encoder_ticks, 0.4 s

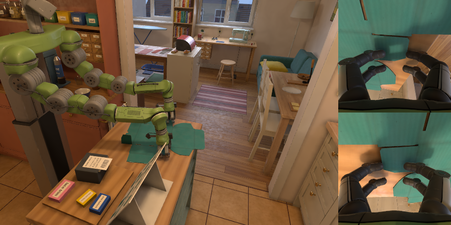R joints -6 54 17 20 35 -96 -58, 734 -103 8, 16 11 -98, -7 99 10, 39, tips 19 -29 132, 18 26 130, -18 26 130, -18 -26 130. L joints 3 40 25 33 40 -108 -55, 713 211 8, 18 -9 -98, -6 99 -10, 40, tips 18 30 132, 18 -26 130, -18 -26 130, -18 26 130. Torso joints 724. Base. Camera 883 -1008 808, -13 85 -51, 98 17 3
1978,2658,2245,2275,2443,950,1385,39,19,-29,132,18,26,130,-18,26,130,-18,-26,130,2087,2508,2334,2427,2501,823,1426,40,18,30,132,18,-26,130,-18,-26,130,-18,26,130,724,0,0,2048

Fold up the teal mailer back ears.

1972,2649,2283,2272,2459,915,1410,24,19,-24,130,18,26,130,-18,26,130,-18,-26,130,2080,2505,2365,2426,2520,787,1454,25,18,24,130,18,-26,130,-18,-26,130,-18,26,130,724,0,0,2048
